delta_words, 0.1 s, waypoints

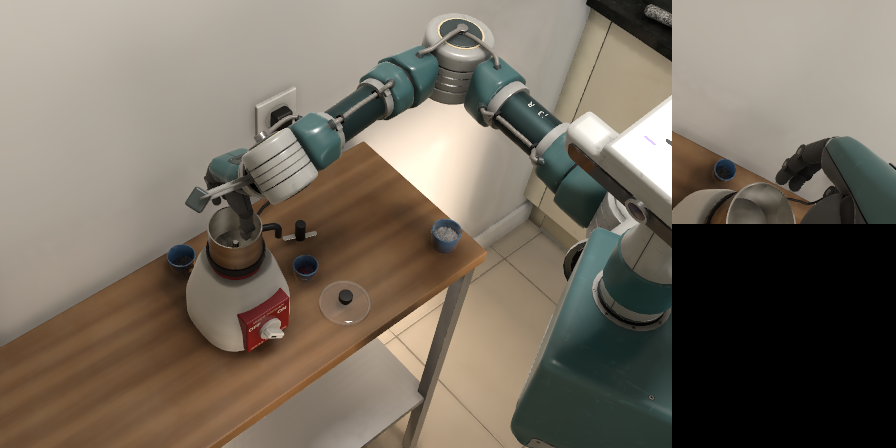R -87 951 768, -1 100 0, -52 -1 85, 61, tips 15 9 124, 23 83 125, 6 86 125, -10 40 66, -21 39 60. Base. Camera 2074, 5 78 62, 100 -6 0

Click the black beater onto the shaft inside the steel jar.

R right 2 up 1 away 5 close 15t500510500i500496500m500490500r500500500l501500500
